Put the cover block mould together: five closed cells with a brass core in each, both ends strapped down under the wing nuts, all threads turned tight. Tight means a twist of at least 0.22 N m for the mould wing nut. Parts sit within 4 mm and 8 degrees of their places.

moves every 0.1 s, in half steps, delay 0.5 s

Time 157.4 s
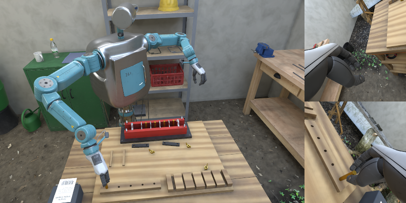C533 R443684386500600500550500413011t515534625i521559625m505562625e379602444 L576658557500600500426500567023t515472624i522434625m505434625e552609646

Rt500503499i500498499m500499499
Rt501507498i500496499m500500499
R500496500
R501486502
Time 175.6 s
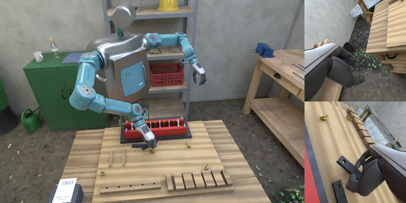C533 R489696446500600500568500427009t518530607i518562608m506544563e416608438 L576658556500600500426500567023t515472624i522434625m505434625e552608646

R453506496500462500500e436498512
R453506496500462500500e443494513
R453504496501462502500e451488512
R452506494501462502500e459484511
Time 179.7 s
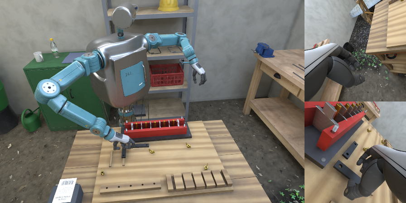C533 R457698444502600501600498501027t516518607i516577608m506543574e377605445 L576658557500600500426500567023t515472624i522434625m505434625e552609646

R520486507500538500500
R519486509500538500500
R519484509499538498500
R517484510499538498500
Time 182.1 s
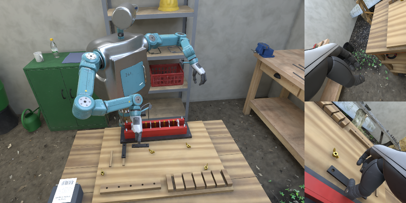C533 R478692453501600500502500400026t515519606i516577608m506543574e417627443 L576658557500600500426500567023t515472624i522434625m505434625e552609646

R500502504t500496500
Rt499495500
R499506507t500503500i501495500
R498516510e508502503
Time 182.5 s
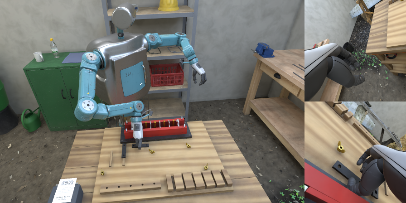C533 R478701453500600500502500400025t516520606i516577608m506543574e417630444 L576658556500600500426500567023t515472624i522434625m505434625e552609646

R498524510i500495500
R498528505t500501501i500495500
R495532504499498503500t501500501i500495500
Ri501495500
Rt503502502i501495500
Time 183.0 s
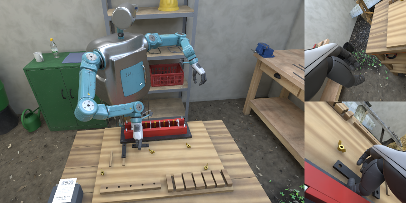C533 R477703454500600500502500400023t517521606i517574608m506543574e418630444 L576658556500600500426500567023t515472624i522434625m505434625e552609646

Rt502502503i500495500
R495528504t502502503i500495500
Rt502502503i501495500
Rt502502503i501495500
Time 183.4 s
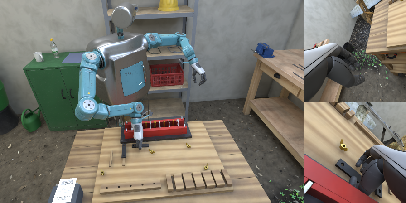C533 R478703454502600501502501400017t515524604i517569608m506543574e418630444 L576658557500600500426500567023t515472624i522434625m505434625e552608646

Rt502502503i500495500
R493528505t502503503i500495500
Rt502503502i500495500
R493526505t502503502i501495500
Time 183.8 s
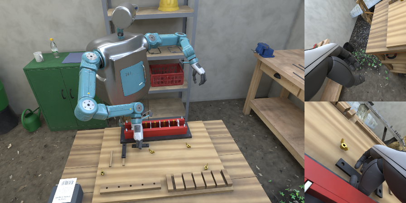C533 R478704454501600503502503400011t515527604i518563608m506543574e417630444 L576658557500600500426500567023t515472624i522434625m505434625e552609646

R493522505t502503502i501495499
R493514505t502503502
R493506505t501503502
R495492504t501503501
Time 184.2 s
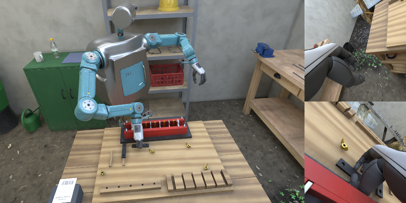C533 R478704454501600503502503400004t516531604i518557608m506543574e417630444 L576658557500600500426500567023t515472624i522434625m505434625e552609646

R497476503t500504500
R499450503t500504500
R500428500t499500500e496468486
R494426496498492501500t500501499i500497499m500500499e486460482
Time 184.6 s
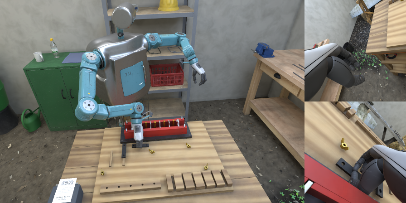C533 R478704454501600502502502400000t517536605i519551608m506543574e418630445 L576658557500600500426500567023t515472624i522434625m505434625e552609646

R484444492500480500500m500500497e464460482
R474470489500468500500
R469494489500464500500t500502499m500500497
R468508490500462500500m500500497
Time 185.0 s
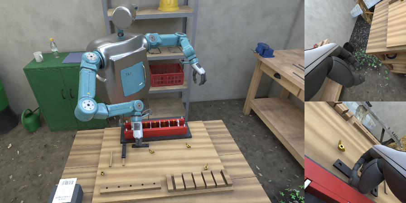C533 R477697455500600500502500400000t518540607i519552608m506543574e417627443 L576658557500600500426500567023t515472624i522434625m505434625e552608646

R468512492500462500500
R468512490500462500500
R469512489500462500500
R469514489500462500500
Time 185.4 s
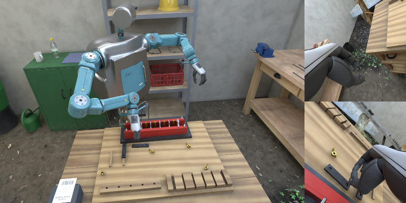C533 R473687453500600500519500402000t517539606i519551608m506543571e407620440 L576658557500600500426500567023t515472624i522434625m505434625e552609646

R469514489500462500500
R468512490500462500500
R468512490500462500500
R468512490500462500500
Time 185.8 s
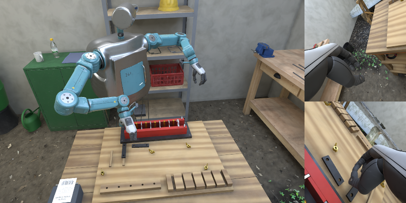C533 R467689451500600500545500411000t517539606i519551608m506544569e392616441 L576658557500600500426500567023t515472624i522434625m505434625e552609646

R469512489500464500500i500499499
R469512489502464499500
R469514489502462499500
R469512489500462500500
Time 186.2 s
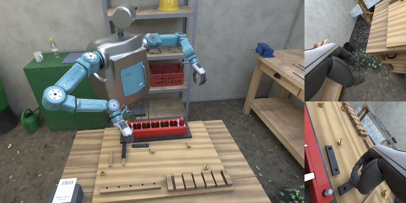C533 R460692449500600499568500427000t517539606i519551608m506543569e379611445 L576658557500600500426500567023t515472624i522434625m505434625e552609646

R469512489500462500500
R470512491501462502500
R468512492501462502500
R470512491500464500500
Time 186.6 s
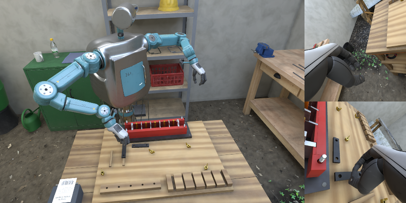C533 R454694447500600500584500445000t517539606i519551608m507543569e372608448 L576658557500600500426500567023t515472624i522434625m505434625e552609646

R475510491500468500500
R477510492500470500500
R480508493500472500500t501501499
R481508495500474500500
